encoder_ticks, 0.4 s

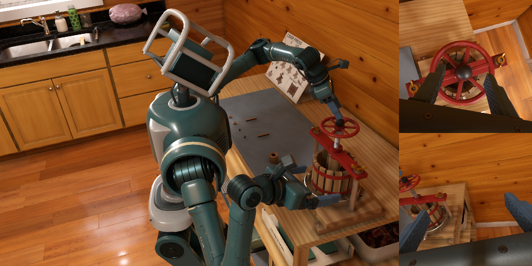R joints 15 44 50 142 -93 95 7, 353 -330 438, 87 39 -31, 41 -91 0, 110. L joints 109 26 -83 97 -97 86 57, 523 47 403, 49 -13 -86, -25 -97 0, 57. Torso joints 419. Base. Camera 131 -982 1047, -6 83 -55, 99 0 -10
2217,2548,2618,3662,986,3131,2127,110,3290,2347,1101,3150,946,3028,2702,57,419,0,0,2048

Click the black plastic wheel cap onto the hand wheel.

2217,2548,2618,3662,986,3132,2127,110,3345,2411,1156,3296,1021,3101,2788,60,419,0,0,2048
